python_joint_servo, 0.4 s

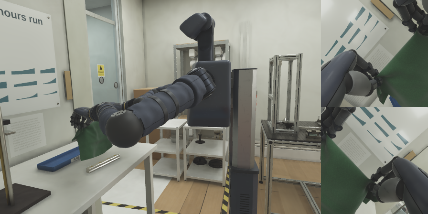R joints 76 15 -93 111 -3 -100 83, 572 16 210, 65 -14 -75, 76 10 64, 0, tips 19 49 121, 22 59 127, 5 39 119, -12 50 119, -28 49 109. L joints 57 60 -68 119 9 -35 56, 603 169 212, 63 -15 -76, -65 44 -62, 0, tips 20 -44 123, 21 -56 127, 4 -40 122, -12 -44 120, -28 -49 109. Torso joints 786. Base. Camera 1 976 421, 26 -95 -14, -97 -26 -4
right.servo_j([1.320, 0.260, -1.630, 1.940, -0.053, -1.738, 1.454])
right.gripper.move(0.000)
right.move_thumb(0.019, 0.049, 0.121)
right.move_index(0.022, 0.059, 0.127)
right.move_middle(0.005, 0.039, 0.119)
right.move_ring(-0.012, 0.050, 0.119)
right.move_little(-0.028, 0.049, 0.109)
left.servo_j([1.000, 1.045, -1.184, 2.072, 0.161, -0.619, 0.981])
left.gripper.move(0.000)
left.move_thumb(0.020, -0.044, 0.123)
left.move_index(0.021, -0.056, 0.127)
left.move_middle(0.004, -0.040, 0.122)
left.move_ring(-0.012, -0.044, 0.120)
left.move_little(-0.028, -0.049, 0.109)
torso.move(0.786)
base.move(0.000, 0.000, 0.000)

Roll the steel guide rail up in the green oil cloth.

right.servo_j([1.279, 0.167, -1.454, 2.042, 0.234, -1.977, 1.445])
right.move_thumb(0.021, 0.078, 0.102)
right.move_index(0.019, 0.030, 0.114)
right.move_middle(0.005, 0.038, 0.119)
left.servo_j([1.251, 1.180, -1.331, 2.195, 0.748, -0.729, 0.690])
left.move_thumb(0.022, -0.078, 0.101)
left.move_index(0.019, -0.026, 0.113)
left.move_middle(0.005, -0.037, 0.120)
left.move_ring(-0.012, -0.043, 0.119)
torso.move(0.787)
